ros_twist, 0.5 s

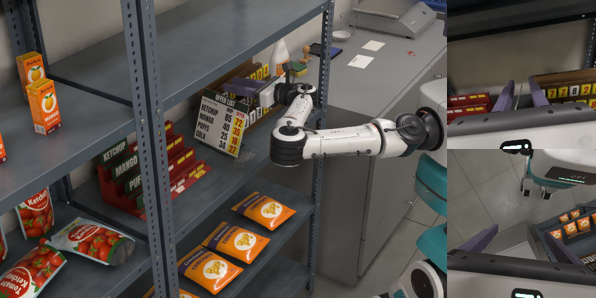R 334 -165 346, 0 0 -100, 0 100 0, 128. L 548 513 203, 82 57 -9, 57 -82 0, 40. Base. Camera -1036 1142 1040, 79 -30 -53, -37 -93 -3

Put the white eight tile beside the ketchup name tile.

right_twist: {linear: {x: 0.000, y: 0.000, z: 0.000}, angular: {x: 0.00, y: 0.00, z: 0.00}}
right_gripper: {position: 0.128}
left_twist: {linear: {x: 0.146, y: -0.162, z: -0.073}, angular: {x: 0.00, y: -0.01, z: -0.01}}
left_gripper: {position: 0.040}
cmd_vel: {linear: {x: 0.000, y: 0.000}, angular: {z: 0.000}}
